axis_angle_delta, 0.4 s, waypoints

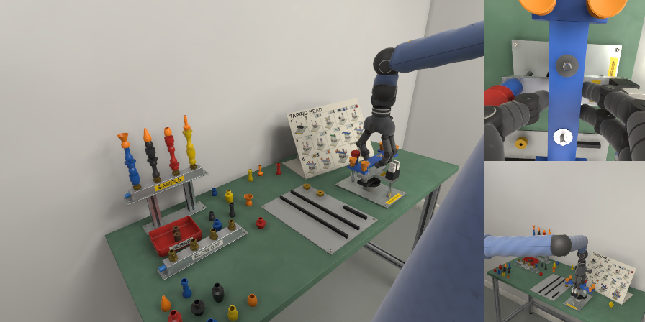R 755 -538 988, 1 0 -100, -98 -22 -1, 32, tips 0 -27 176, 15 27 177, -15 27 178. Base. Camera 40 272 1495, 84 -32 -44, -39 -92 -7

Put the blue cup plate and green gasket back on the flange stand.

position: -0.1 0.0 -0.3; gripper: 3.3; thumb: 0.0 -0.2 0.0; index: 0.0 0.2 0.0; middle: 0.0 0.2 0.0
base: 0.0 0.0 0.0
